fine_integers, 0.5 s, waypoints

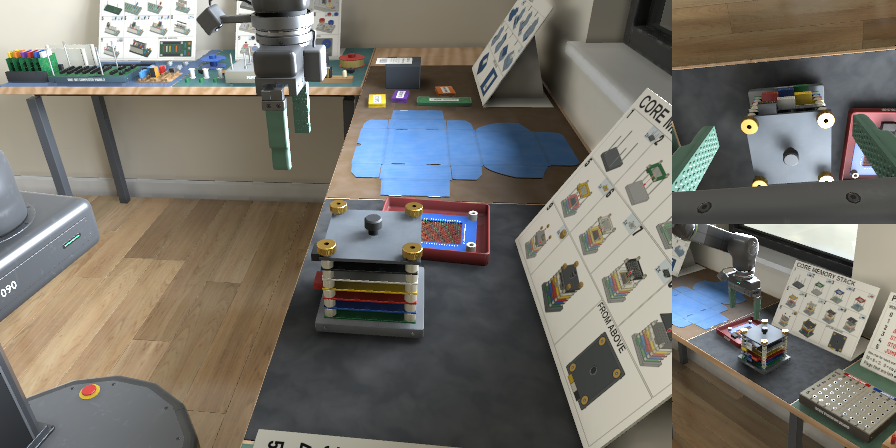R 553 78 995, 0 0 -100, -13 99 0, 110. Base. Camera 789 -516 1241, -26 83 -50, 96 27 -4
55282,7751,99534,2089,-31326,8,11000,0,0,0

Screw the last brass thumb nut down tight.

done
